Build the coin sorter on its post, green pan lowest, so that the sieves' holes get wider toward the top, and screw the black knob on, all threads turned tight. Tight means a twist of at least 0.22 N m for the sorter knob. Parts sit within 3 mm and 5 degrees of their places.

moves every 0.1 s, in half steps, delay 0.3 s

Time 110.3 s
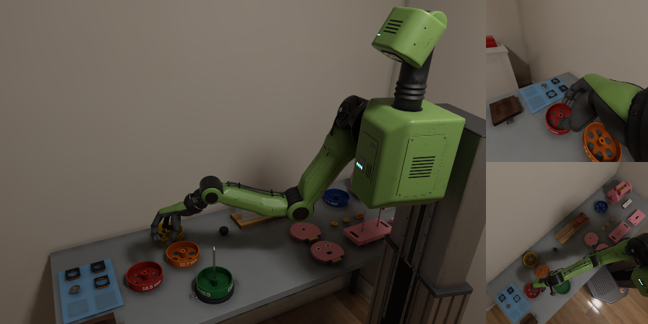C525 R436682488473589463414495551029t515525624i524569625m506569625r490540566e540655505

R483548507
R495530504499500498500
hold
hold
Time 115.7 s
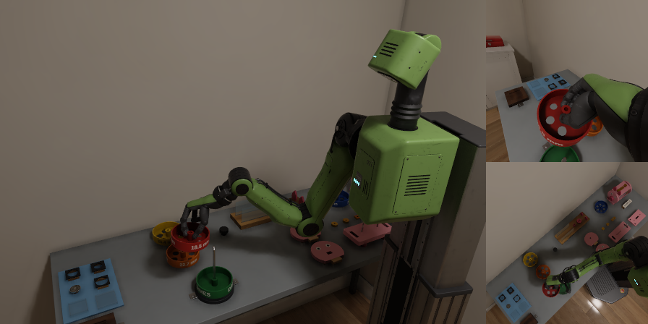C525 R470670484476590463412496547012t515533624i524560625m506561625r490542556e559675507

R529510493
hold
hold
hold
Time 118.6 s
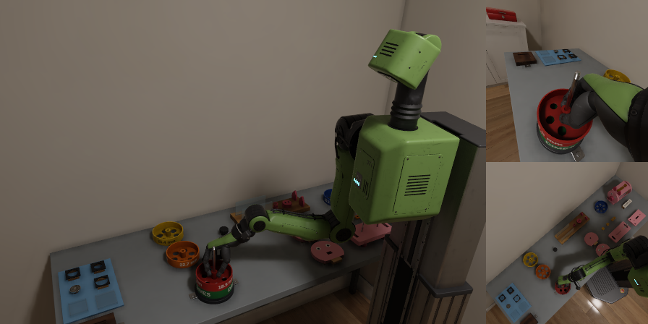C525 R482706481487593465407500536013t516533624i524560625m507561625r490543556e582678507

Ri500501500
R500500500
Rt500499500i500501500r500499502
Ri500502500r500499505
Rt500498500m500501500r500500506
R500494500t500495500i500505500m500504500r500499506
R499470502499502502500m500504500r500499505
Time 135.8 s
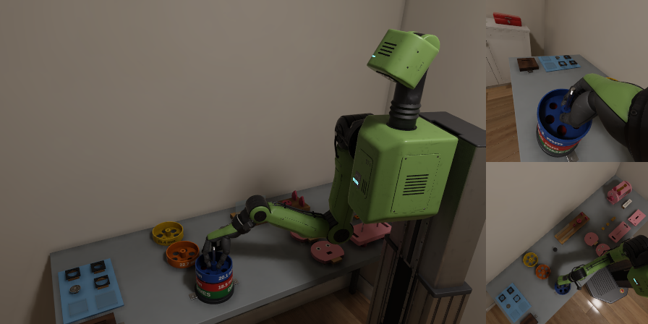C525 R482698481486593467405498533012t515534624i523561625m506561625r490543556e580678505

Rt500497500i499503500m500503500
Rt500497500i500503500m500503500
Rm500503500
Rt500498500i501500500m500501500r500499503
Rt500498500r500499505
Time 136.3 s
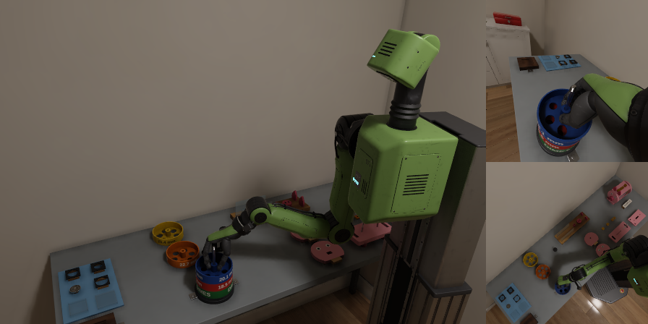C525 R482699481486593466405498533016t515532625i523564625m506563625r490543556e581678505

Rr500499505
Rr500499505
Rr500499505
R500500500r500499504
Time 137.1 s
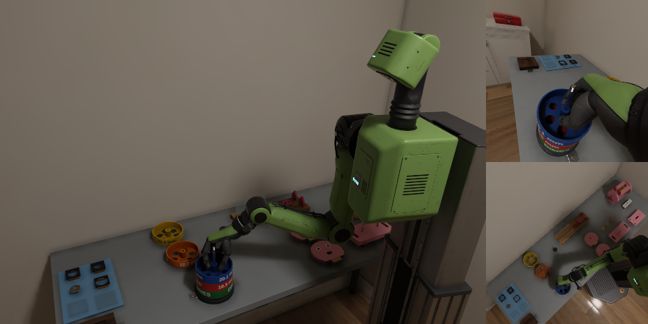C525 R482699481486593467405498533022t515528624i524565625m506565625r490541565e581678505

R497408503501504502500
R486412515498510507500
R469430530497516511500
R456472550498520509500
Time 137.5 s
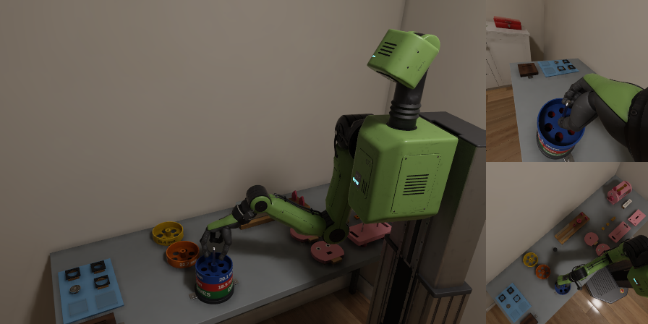C525 R482686482486593467406497533029t515525624i524569625m506569625r490541565e577678505

R448514565501522504500
R444540573500524500500
R444548573500524500500
R446552572498522501500
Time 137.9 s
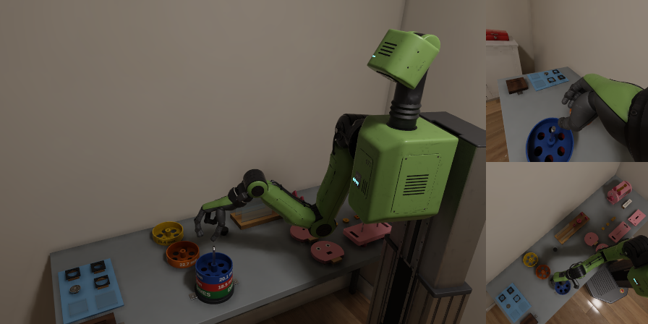C525 R475676489476592468411493544029t515525624i524569625m506569625r490541565e567676511

R448554572496522501500
R449556569494522502500
R451560567494522500500
R463566557492520500500
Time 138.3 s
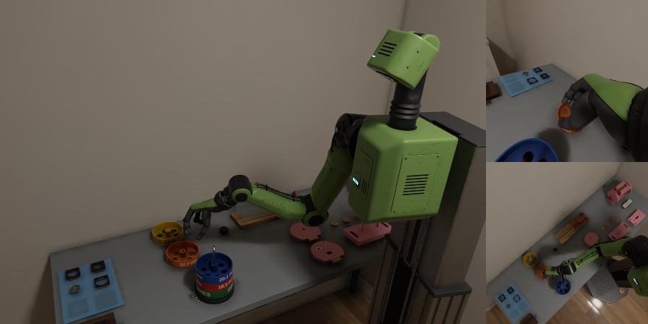C525 R461688506471591471420494560029t515525624i524569625m506569625r490541565e562673524

R473568543492516500500
R488558529494510500500
R494542516496506499500
R498522507
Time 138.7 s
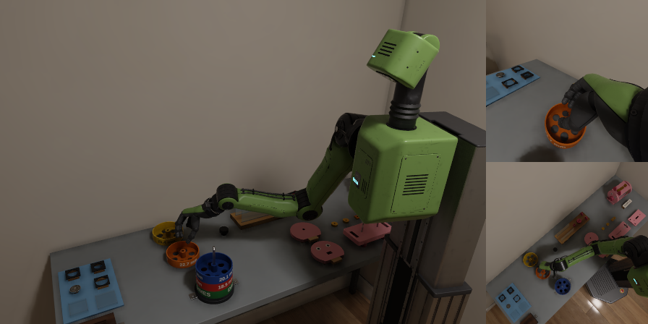C525 R452702517467590470430498571029t515525624i524569625m506569625r490541565e559671527

R499508502
hold
hold
hold
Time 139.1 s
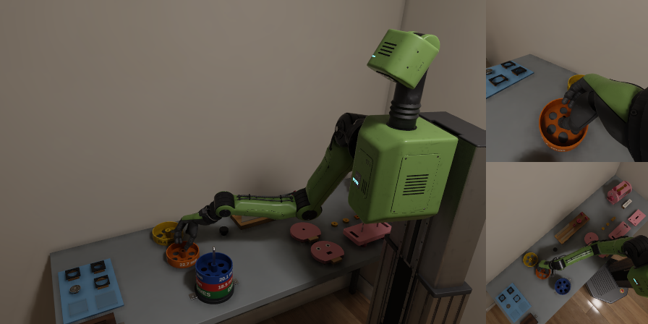C525 R451708519467589469431500573029t515525624i524569625m506569625r490541565e558670527

R502520499t500504500i499499500m500499500
R502540499500498500500t501508498i499497499m500497499r500500499
R502546499500496500500t500502500i499500500m501500500r500500501
R500536500t500504499i500498500m500498500r500499500
R500520500500498500500t500506499i500497500m500497500r500500498
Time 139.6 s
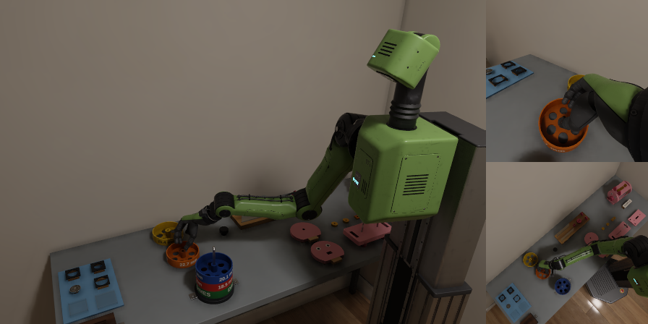C525 R452710519467589469431500573027t515526624i524568625m506569625r490541565e559671526

Rt501510498i500495499m500495499r500500497
Rt501508498i500496499r500500497
Rt501506498i500496499m500496499r500500497
Ri499495499r500500497
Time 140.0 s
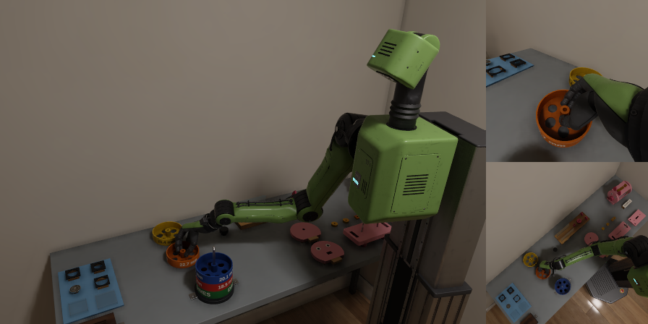C525 R452717519468589468430500571020t515531624i523566625m506566625r490540565e559671525

Rt500505499r500500497
Rt500506499r500501497
hold
Rt501507498i500495499m500497499r500501497
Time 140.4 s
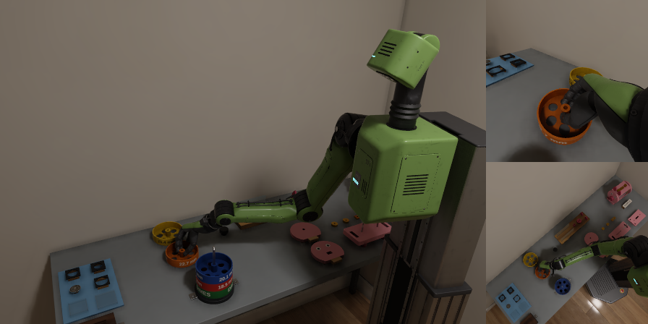C525 R452717519468589468430500571013t515535623i524564625m506563624r490540561e559671525

Rt501508498r500501498
R499494498
R499472496r500501499
R500444494502500501500
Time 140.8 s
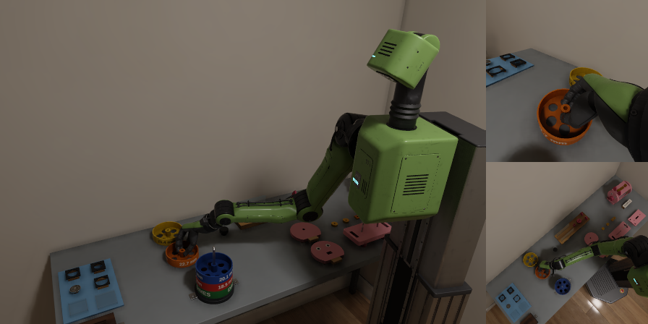C525 R452717519468589468430500571013t515535623i523564625m506563624r490541558e559671525

R507420490507498502500
R513406481509494502500
R521402471511490501500
R526406461509488502500
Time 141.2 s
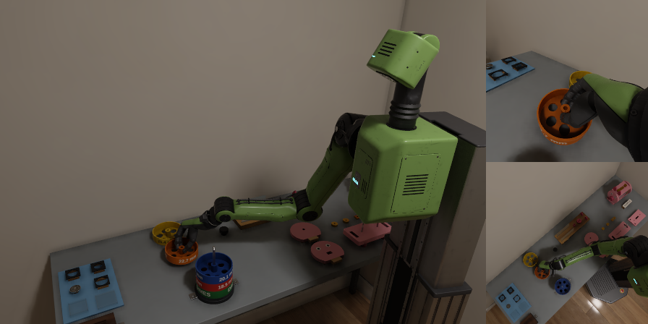C525 R452709518467589469430499571013t515535623i524564625m507563625r490543556e559671527

R535416450507486502500
R541424442504486501500
R548432436502484499500t502508498i499494499m499496499
R552438430498484501500
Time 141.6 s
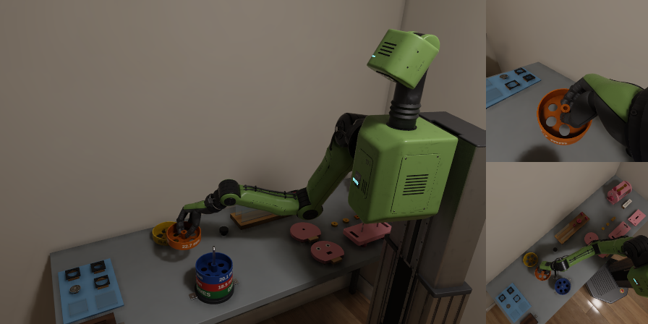C525 R457689512468591473425493566013t515535623i524564625m507563625r490543556e560671527

R556448427496482499500
R558456427495482497500
R558468427493482496500t501510497i499493498m500496499
R554480430492482494500
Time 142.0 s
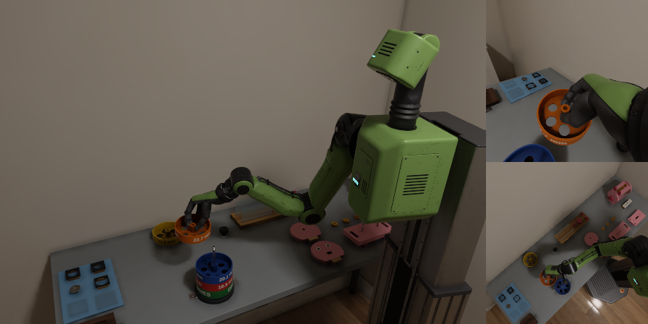C525 R466676501470591471419492558013t515535624i524564626m506563625r490543556e561673522

R544500443496484493500
R530512462498488492500
R517512480
R506504492499498498500
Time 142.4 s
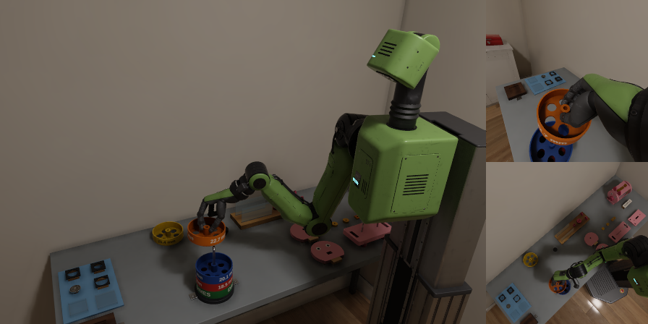C525 R478669487477590464412496547012t515536624i524563626m506561625r490543556e564676510

hold
R499500498
R500500500500500500500
R500500500
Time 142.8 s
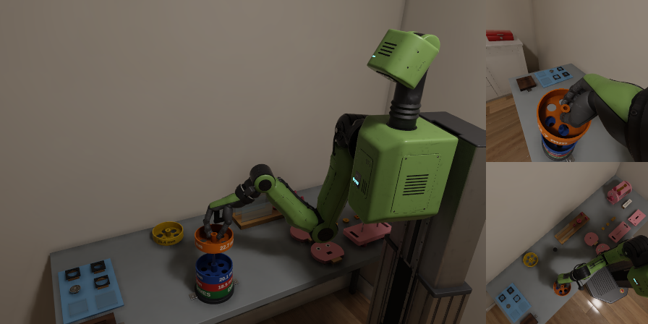C525 R483670482482590461409500542012t515535624i524563626m506561625r490543556e567677504

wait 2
R500504500504496499500
R498510501506492500500
R498512499508492500500
R500512500506492500500
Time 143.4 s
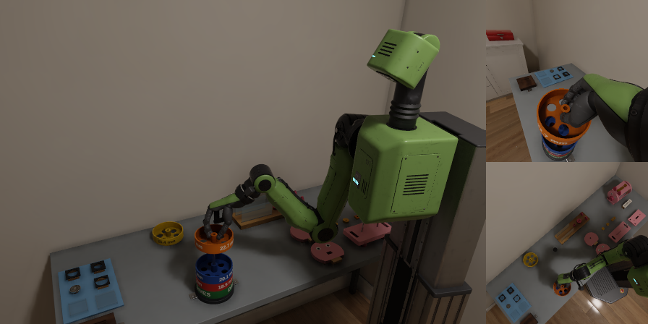C525 R483671482482591462409500542012t515535624i524563626m506561625r490543556e567677504

R500512500504494501500
R500514500
R500514500
R500514500
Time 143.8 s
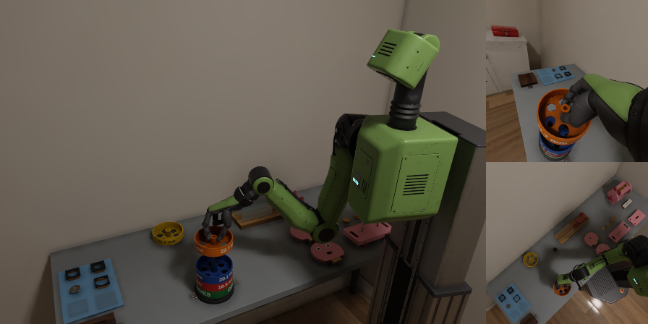C525 R483673482484593465407498536012t515536624i524563626m506561625r490543556e568677504

hold
hold
hold
R500528500502498499500
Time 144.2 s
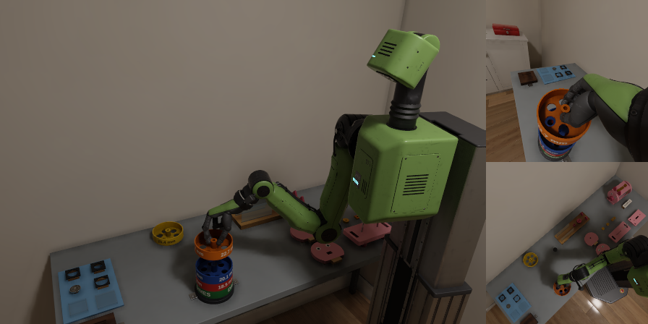C525 R483676482484593466407497536012t515536624i524563626m506561625r490543556e570677505

R500556500
R502564499
R502554499t502510497i499492498
R502540499500500500500
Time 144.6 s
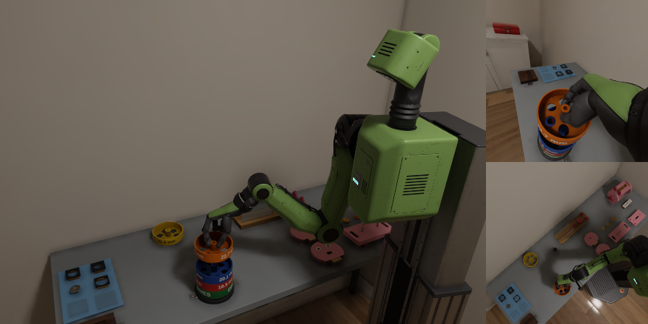C525 R482682482485593466406498535012t515536624i524563626m506561625r490543556e574678505

R500526500t501506498i499495498m500499499
R500512500t500502500i499498500m500499500
Rt500499500i500501500m500501500
R500500500t500498500i500502500m500502500
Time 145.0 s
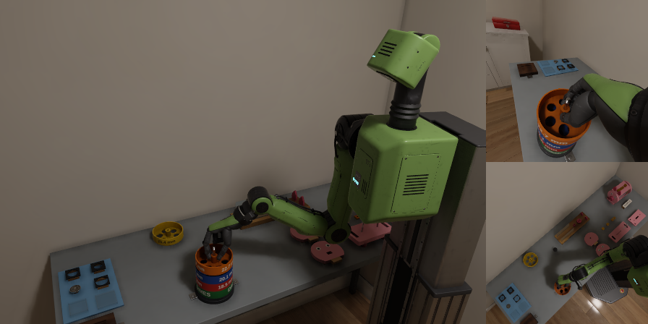C525 R483691482485593466406498534012t515535624i524563626m506562625r490543556e579678506

Rt500497500i500503500m500503500
hold
Rt500498500i500501500m500501500
Rt500497500i500499500r500498505
Rr500497506
Rm500501500r500497507
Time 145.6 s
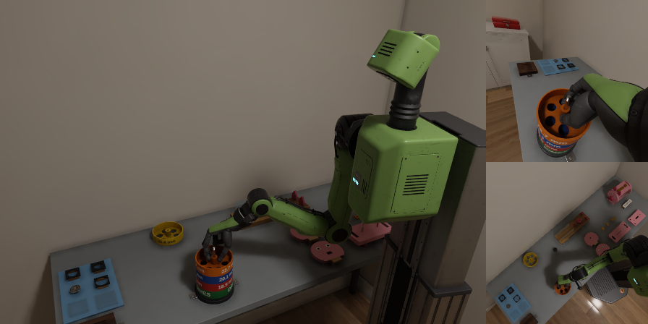C525 R483692482485593466406498534019t515532624i524567626m506565625r490543556e579678506

Rt500498500r500500506
hold
hold
R500472500t500496500i500503499m501503500r500500501
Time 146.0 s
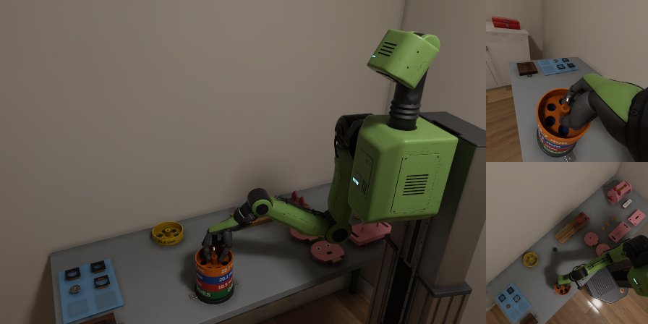C525 R483692482485593466406498534021t515529624i524566626m506565625r490539563e579678506

R497442505499504502500
R487420514497510509500
R476414526494514516500
R464428546498518515500
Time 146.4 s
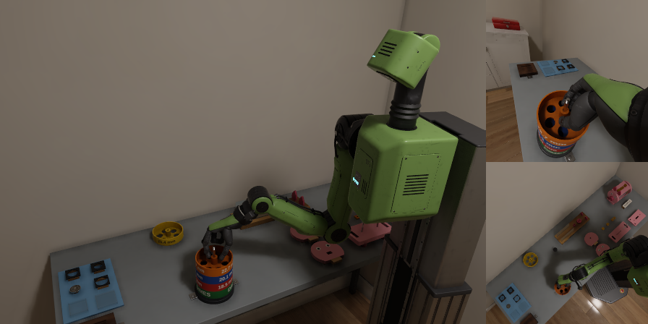C525 R483688482485593466406497535025t515527624i524567625m506567625r490540566e578678506

R451452567503520512500
R442484580506522505500
R441510584506524498500
R443528583505524494500
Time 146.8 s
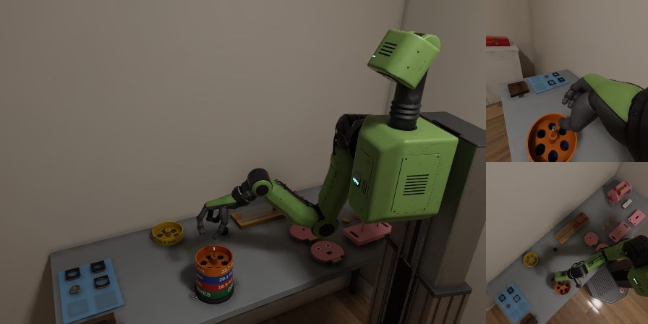C525 R475671491471590468412488547029t514525624i524569625m507568625r490540566e567676515

R443534583503524495500
R443538583501524496500
R443540583499524498500
R443540582498524499500
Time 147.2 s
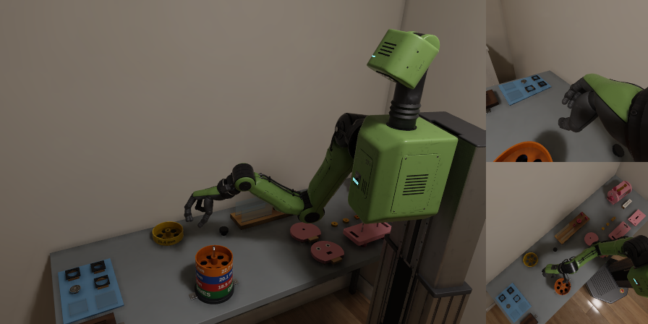C525 R463675506468591475420489559029t514525624i524569625m507568625r490540566e560672524

R443540582496524499500
R443540583496522501500
R445542583495522504500
R449544582493522504500
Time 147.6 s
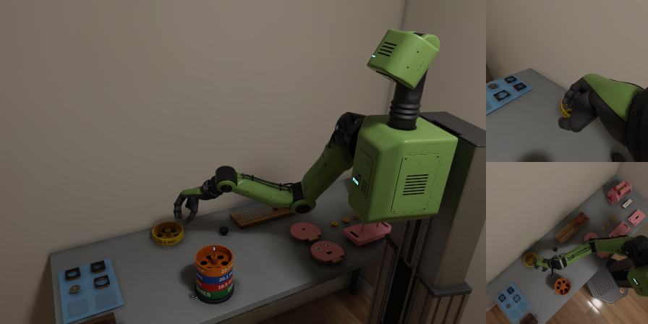C525 R451683523466592479431491572029t514525624i524569625m507568625r490540566e554667531

R452550579492520502500
R460558568492518500500
R470564553490514501500
R484558532492510500500
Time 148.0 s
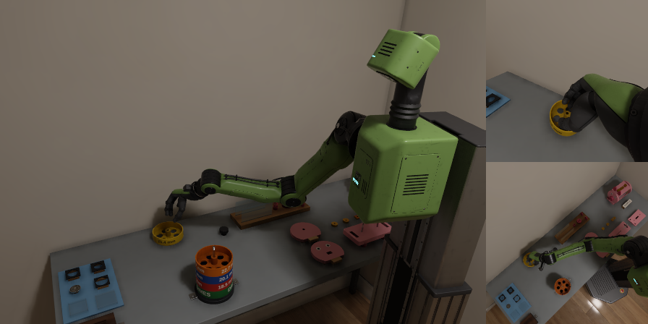C525 R438694542462590480445495584029t514525624i524569625m507568625r490540566e544661534

R494546516
R500524506
hold
hold
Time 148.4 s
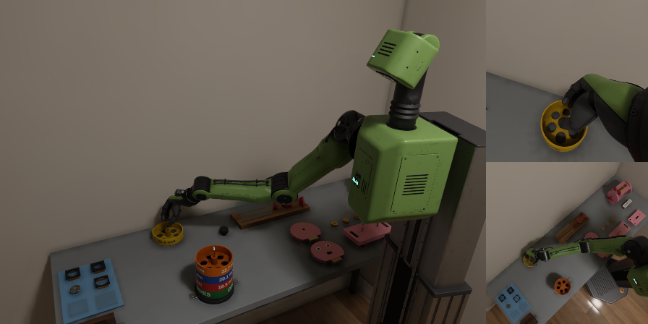C525 R433705549460589478452500588029t514525624i524569625m507568625r490540566e539658533

R502500499500500500500
hold
R500500500
hold
hold
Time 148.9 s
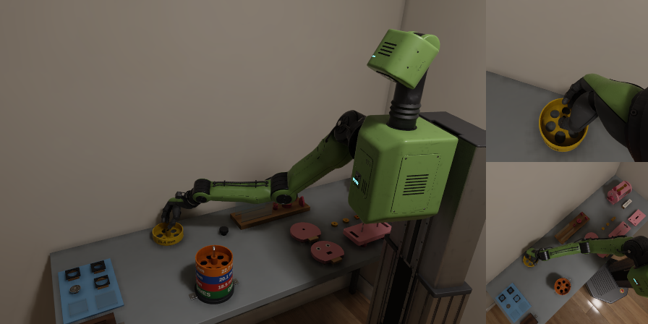C525 R433708550460589478452500588029t514525624i524569625m507568625r490540566e539658532

R500520500500498500500t501501500i500499500m500499500
R500540500500496500500t501504500
R500546500500494500500t500502500i500498500m500497500
R500534500t500500501i500501500m499500500
R500518500t500504500i500499500m499498500r500500499
R500506500t500502500i500498500m500498500r500500501
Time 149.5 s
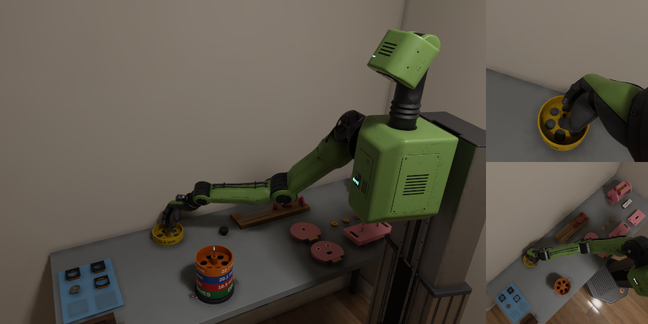C525 R433712550461589478450500587027t515526624i524568625m507568625r490540566e538658531

Rt500503499i500499500m500498500r499500500
Rt500506498i500497499m500496499r500500498
Rt500503500i500497500m500496500r500499500
Ri500497501r500500501
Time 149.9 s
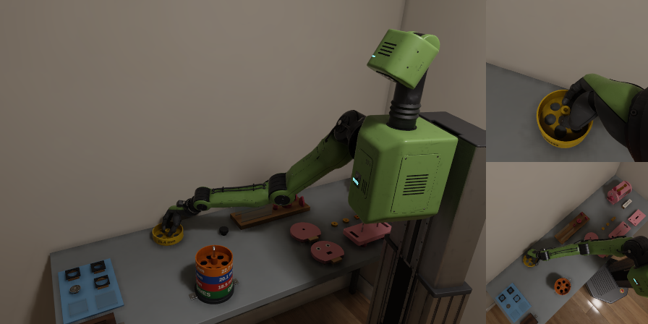C525 R433716550461589477449500586022t515529624i524567625m506566625r490540566e537658530

Rt500496501m500501501
Ri500496500m500502500
Ri500494500
Ri500494500
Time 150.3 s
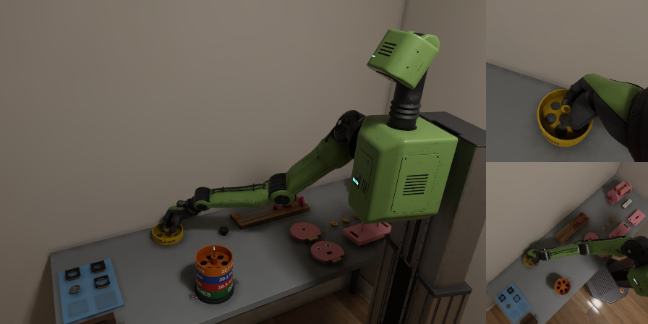C525 R433716550461589477449500586017t515532624i524564625m506563625r490540566e537658530

Rt500499500i500495500
Ri500494500
Rt500504499i499498499m500499499r500500499
Rt501508498i499498498m500497499r500500497
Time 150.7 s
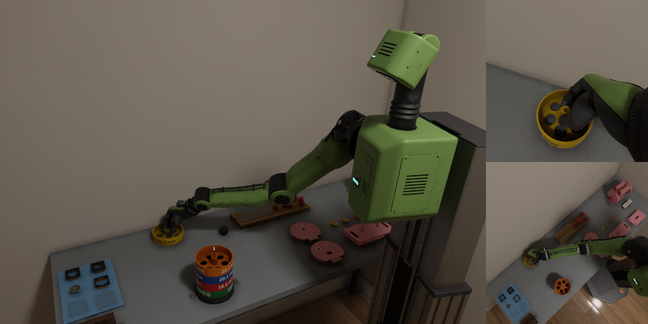C525 R433717550461589477449500586018t515528624i524559626m506564625r490540567e537658530

Rt501508499i499499499
Rt501506499r500500497
Rt500503500i499496499r500500497
Rt500503499i499495498m500498500
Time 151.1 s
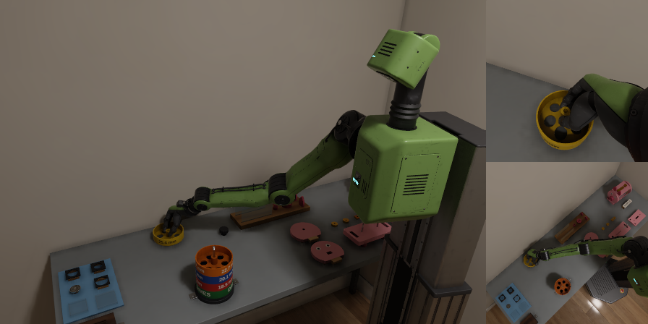C525 R433717550461589477449500586016t515529624i524557625m506563624r490540565e537658530

Rt500505499i499494498r500500497
Ri499495498r500501497
R500494500t501507498m500498499
R499468498t501508498i499495498r500501497
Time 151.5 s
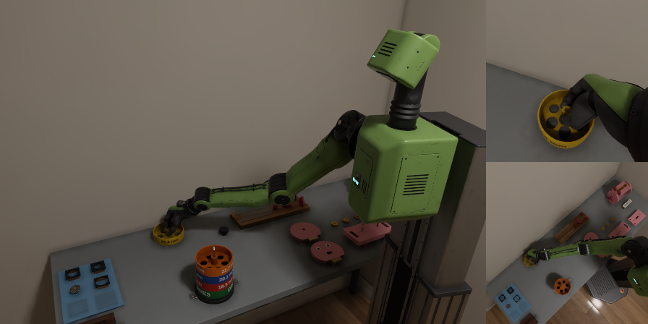C525 R433717550461589477449500586013t515531624i523556625m506562624r490540561e537658530

R501438496504502501500m500497499
R506412486508498500500r500501498
R513398473511494501500t502508498i499494499
R523398458511490501500t502510498m500496499r500501499
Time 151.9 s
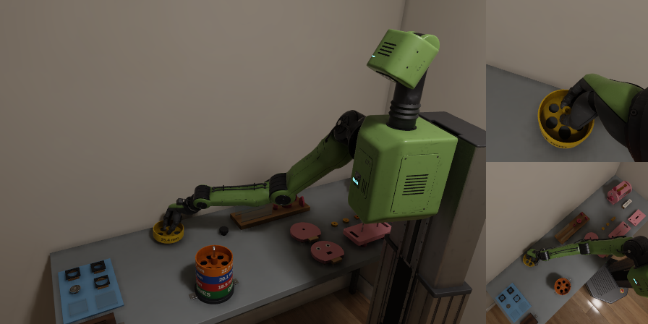C525 R433712550461589478449499586012t514532624i523556625m506561624r490541558e537658531

R534410444510488499500i499494498r500501499
R542424429508486498500t502511497i499493497m499495498
R549436419506482498500
R554450413503482497500
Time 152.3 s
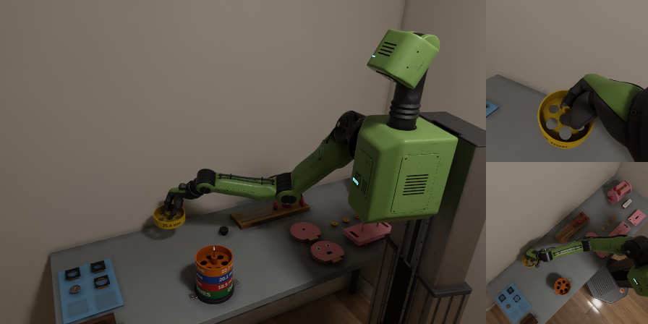C525 R437692544461590482445493583012t515532624i524556626m506561625r490543556e543660535

R557460410501480496500
R560468407499478496500
R562476405499478496500
R564480404497476497500
